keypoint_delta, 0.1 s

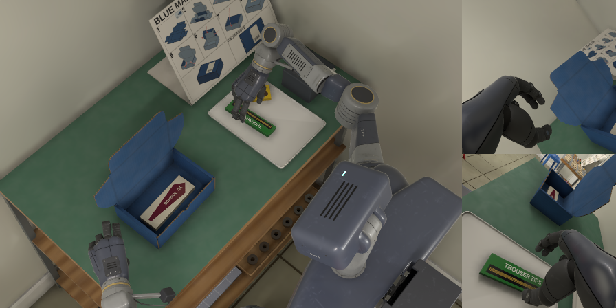R 82 1532 1087, -1 100 -1, -67 -2 -75, 68, tips 15 5 125, 24 88 126, 7 88 126, -10 40 66, -21 39 59. L -240 1367 602, -19 71 68, 19 71 -68, 36, tips 15 -22 124, 23 -72 125, 6 -72 125, -10 -40 67, -21 -39 60. Base. Camera 1604, 2 85 52, 100 -2 0

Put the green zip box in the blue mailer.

R505512509496499502511502501t500500500i500501500m500500500r499500500l499500500 L499500500500498504502504497t500500500i501500500m500501500r500500500l500500500 B500500500
